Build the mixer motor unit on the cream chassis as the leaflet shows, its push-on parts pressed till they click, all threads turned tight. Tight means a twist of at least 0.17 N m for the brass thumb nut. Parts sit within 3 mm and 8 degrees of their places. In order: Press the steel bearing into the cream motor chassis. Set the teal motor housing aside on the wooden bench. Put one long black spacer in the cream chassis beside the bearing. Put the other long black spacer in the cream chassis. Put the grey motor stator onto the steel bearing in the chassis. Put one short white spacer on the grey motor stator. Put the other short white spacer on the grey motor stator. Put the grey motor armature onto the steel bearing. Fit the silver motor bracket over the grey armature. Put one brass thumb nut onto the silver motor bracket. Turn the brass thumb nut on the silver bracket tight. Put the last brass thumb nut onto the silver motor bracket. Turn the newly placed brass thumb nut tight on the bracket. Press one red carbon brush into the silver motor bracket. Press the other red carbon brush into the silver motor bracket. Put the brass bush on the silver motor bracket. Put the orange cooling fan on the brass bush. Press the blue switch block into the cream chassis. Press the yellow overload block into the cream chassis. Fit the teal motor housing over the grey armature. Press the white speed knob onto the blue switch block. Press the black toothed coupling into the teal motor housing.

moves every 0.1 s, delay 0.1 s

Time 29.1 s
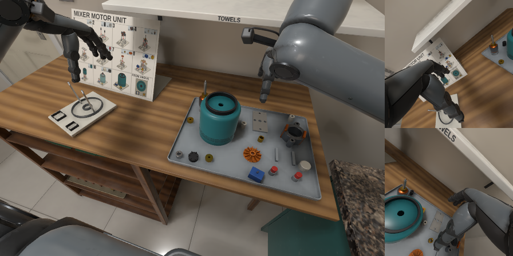C549 R549569349500600500529500596096t517487622i529606624m506607625r482607621e611552272 L434560355500600499471500404096t517513622i529394623m506393625r482393621e384569277 E517549

hold
R501500494500499500500 L502494499
R502500484500498500500 L506484496
R508496473500494500500 L512473490500503500500
R518489465500489500500 L518463483500506500500
R526482462500485500500 L520458475500510500500
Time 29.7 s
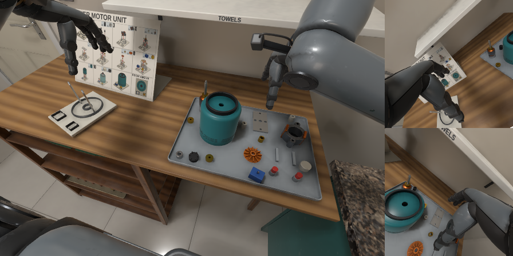C549 R552568341500600500523500597096t517487622i529606623m506607625r482607621e615553268 L438552353500600499468499405096t517513622i529394623m506393625r482393621e385565279 E517549

R531477462499483500500 L519457469500515500500e499472504
R534475465499482500500 L516459469500517500500
R535474467499483500500 L513461472500516500500e500468499
R537475468499484500500 L510470479500512500500e500475498
R538475467500485500500 L507483485500508500500e501489501
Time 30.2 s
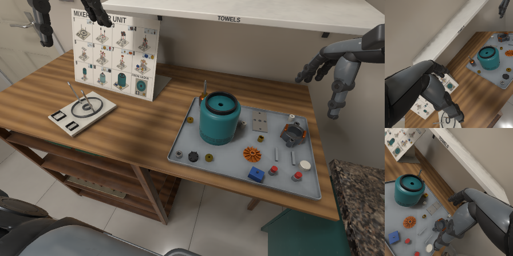C549 R569555323500600500492500600096t517487622i529606623m506607625r482607621e627549242 L447530338500600500445500417096t517513622i529394623m506393625r482393621e385549282 E517549

R538477467500486500500e504495452 L504494492500505500500e501498502
R537479466499486500500e501505464 L501499497
R536483467499487500500e501518475
R535488467499488500500e499525485
R528497473499490500500 L500500501
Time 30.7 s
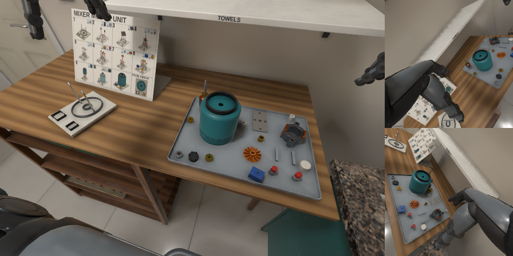C549 R589545305500600501468499595096t517487622i529606623m506607625r482607621e630551219 L448527335500600500440500420096t517513622i529394623m506393625r482393621e385547283 E517549

R518506482499494500500
R509508491
R503504497
R500501500499500500500
hold
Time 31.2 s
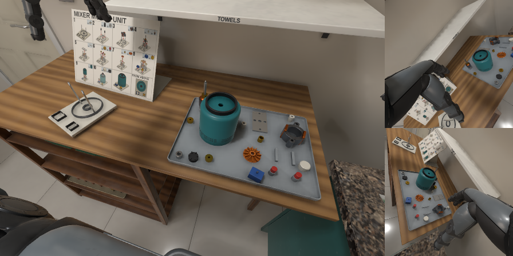C549 R596547298500600501461499592096t517487622i529606623m506607625r482607621e629561216 L448528335500600500440500420096t517513622i529394623m506393625r482393621e385547283 E517549

hold
R501499500 L501498500
R501495500e500495500 L500494500e500494499
R500489500e500490500 L500489500e500489499
R499483499e500484500 L500484499e500484500
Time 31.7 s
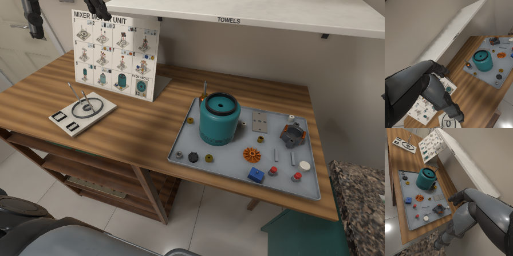C549 R596547298500600500461500592096t517487622i529606623m506607625r482607621e629561216 L448527335499600500440500420096t517513622i529394623m506393625r482393621e385547282 E517549

R500479499e500480500 L500480499e500480500
R500475500e500476501 L500475500e500476500
R500474500e500475501 L500474500e500474500
R500476500e500476500 L500476500e500476500
R500477500e500477500 L500476500e500477500
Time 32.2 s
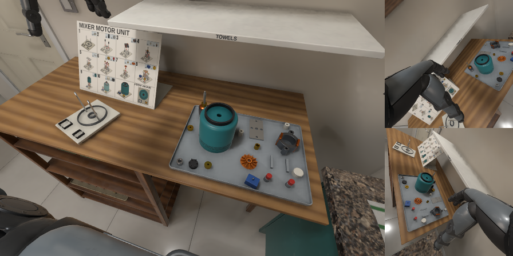C549 R596545298500600500461500592096t517487622i529606623m506607625r482607621e629561217 L448526335499600500440500420096t517513622i529394623m506393625r482393621e385546282 E517549

R500477500e500478500 L500477500e500477500
R500478500e500478500 L500478500e500478500
R500478500e500478500 L500479500e500479500
R500480500e500479499 L500480500e500480500
R500481500e500481499 L500481500e500481500
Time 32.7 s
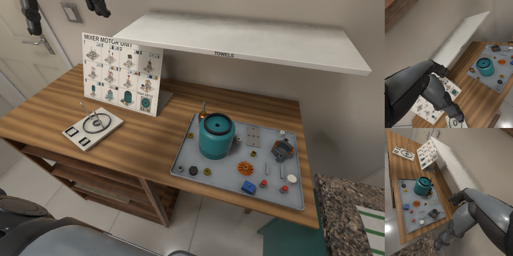C549 R596545298500600500461500592096t517487622i529606623m506607625r482607621e629560217 L448526335499600500440500420096t517513622i529394623m506393625r482393621e385546282 E517549

R500480500e500481500 L500480500e500480500
R500479500e500480500 L500479500e500479500
R500479500e500479500 L500479500e500479500
R500480500e500480500 L500479500e500480500
R500480500e500481500 L500480500e500481500
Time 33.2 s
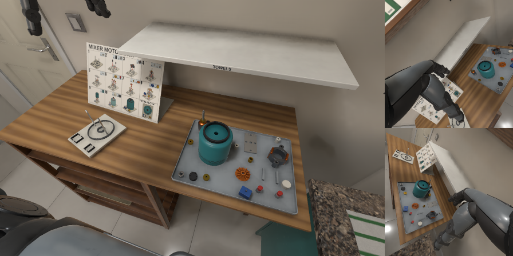C549 R596545298500600500461500592096t517487622i529606623m506607625r482607621e629560217 L448526335499600500440500420096t517513622i529394623m506393625r482393621e385546282 E517549

R500480500e500480500 L500480500e500481500
R500480500e500481500 L500481500e500481500
R500480499e500480500 L500480499e500480500
R500481499e500481499 L500481499e500481500
R500483500e500483499 L500483500e500483500
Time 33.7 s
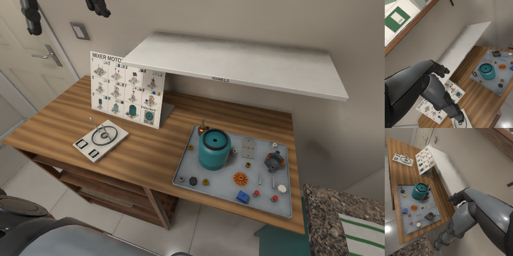C549 R596545298500600500461500592096t517487622i529606623m506607625r482607621e630560217 L448525335499600500440500420096t517513622i529394623m506393625r482393621e385546282 E517549

R500487500e499487499 L500487500e500488500
R500493500e499492499 L500493500e500493501
hold
hold
hold
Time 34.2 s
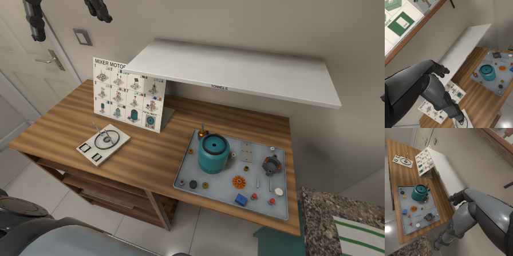C549 R596547298500600500461500592096t517487622i529606623m506607625r482607621e629561216 L448528335500600500440500420096t517513622i529394623m506393625r482393621e385547283 E517549

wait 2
B500500501
B500500505
B501500511
B502500519
B503500526
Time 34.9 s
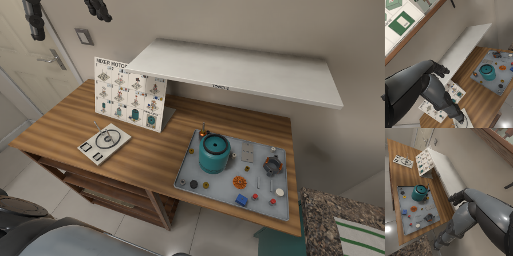C549 R596547298500600500461500592096t517487622i529606623m506607625r482607621e629561216 L448527335499600500440500420096t517513622i529394623m506393625r482393621e385547283 E517549

R498500502 L498500501 B503500532
B504500537
B504500542
B505500547
B505500553
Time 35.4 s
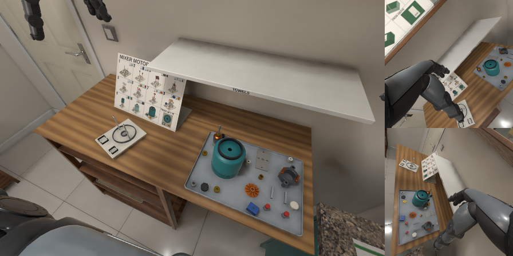C549 R595547298500600500461500592096t517487622i529606623m506607625r482607621e629561216 L448527335499600500440500420096t517513622i529394623m506393625r482393621e385547282 E517549

B506500558
L499500500 B506500562
B506500566
B507501571
L499500499 B508501575
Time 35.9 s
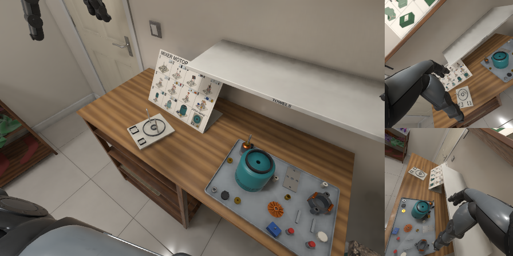C549 R595547298500600500461500592096t517487622i529606623m506607625r482607621e629561216 L448527335499600500440500420096t517513622i529394623m506393625r482393621e385547282 E517549

B508501578
R499500501500499500500 B507501580
B508501583
B508501585
B509501586
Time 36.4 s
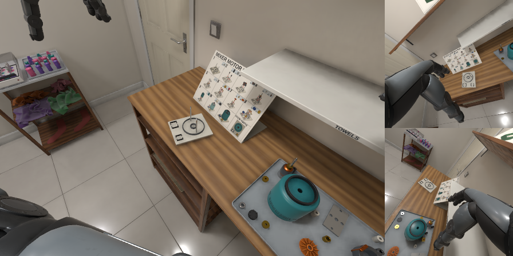C549 R595547298500600500460500592096t517487622i529606623m506607625r482607621e629561216 L448528335499600500440500420096t517513622i529394623m506393625r482393621e385547282 E517549

B509501587
B509501587
B508501587
B508501586
B508501585
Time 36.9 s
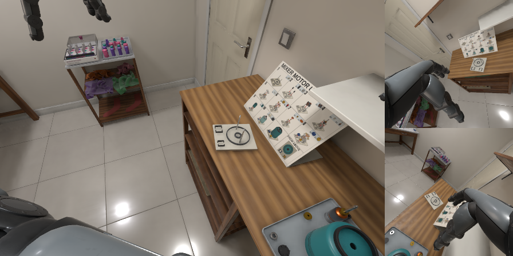C549 R595547298500600500460500592096t517487622i529606623m506607625r482607621e629561216 L448528335500600500440500420096t517513622i529394623m506393625r482393621e385547282 E517549

B508501583
B508501581
B508501579
B508501576
B507501573
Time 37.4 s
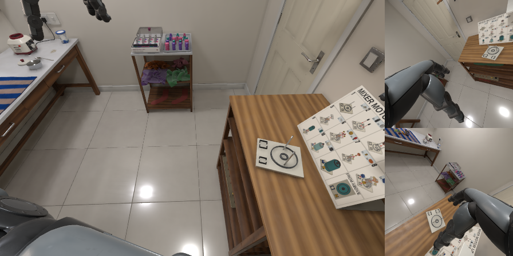C549 R595547298500600500460500592096t517487622i529606623m506607625r482607621e629561216 L448528335500600500440500420096t517513622i529394623m506393625r482393621e385547282 E517549

B506501569
B506501565
B506501560
B506501556
R501500500 B505501551
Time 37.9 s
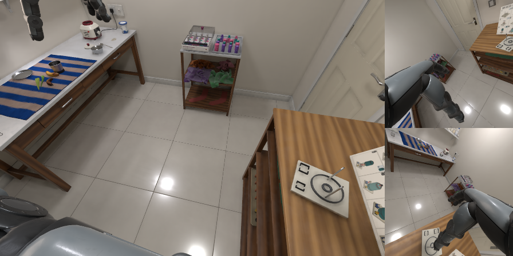C549 R595547298500600500460500592096t517487622i529606623m506607625r482607621e630561217 L448528335500600500440500420096t517513622i529394623m506393625r482393621e385547283 E517549

B504501545
R501500499 B503501539
B503501534
L501499499 B503501529
R500500499500501500500 B502501523
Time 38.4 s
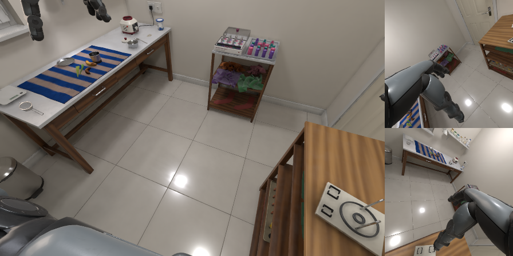C549 R596547298500600500460500592096t517487622i529606623m506607625r482607621e629561216 L448528335500600500440500420096t517513622i529394623m506393625r482393621e385547282 E517549

R501500500 B501501516
R501500499 L501500500 B501501509
B502501504
B507501500
B516501497
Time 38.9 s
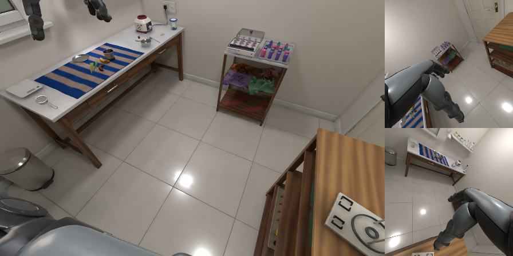C549 R596547298500600500461500592096t517487622i529606623m506607625r482607621e629561216 L448528335500600500440500420096t517513622i529394623m506393625r482393621e385547283 E517549

B528500494
B540500489
B550499486
B557499486
B562499485
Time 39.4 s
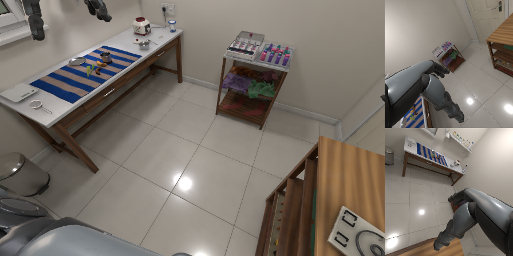C549 R596547298500600500461500592096t517487622i529606623m506607625r482607621e630561217 L448527335500600500440500420096t517513622i529394623m506393625r482393621e385547284 E517549

B565499487
B567498486
B566498487
B563498489
B558498492
